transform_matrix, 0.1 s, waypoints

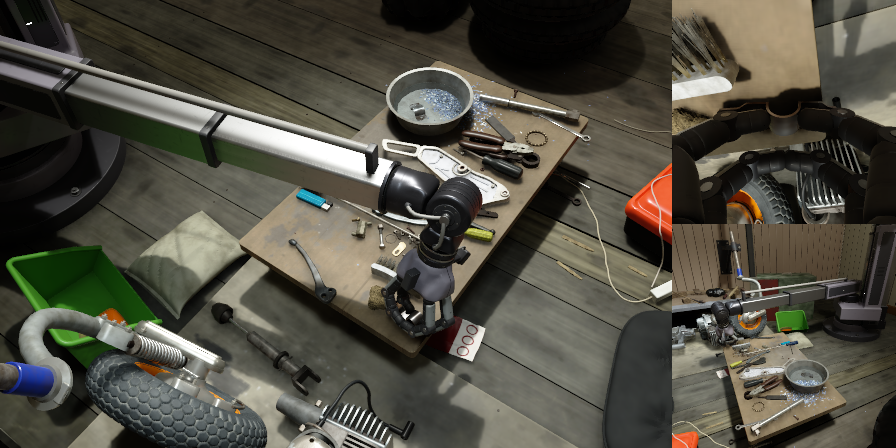R 858 596 13, 11 -36 -93, 96 29 0, 19, tips 18 -17 132, 18 18 131, -18 6 131, -18 -5 131. Camera 1398 327 1033, -60 18 -78, 39 92 -8
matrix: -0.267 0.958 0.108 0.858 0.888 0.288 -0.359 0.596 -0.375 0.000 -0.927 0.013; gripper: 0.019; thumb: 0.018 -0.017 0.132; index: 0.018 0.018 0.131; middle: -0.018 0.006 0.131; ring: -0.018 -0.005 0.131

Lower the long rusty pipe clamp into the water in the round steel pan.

matrix: -0.266 0.958 0.109 0.858 0.888 0.288 -0.360 0.596 -0.376 0.001 -0.927 0.026; gripper: 0.004; thumb: 0.018 -0.008 0.127; index: 0.018 0.004 0.124; middle: -0.018 -0.004 0.124; ring: -0.018 0.007 0.124
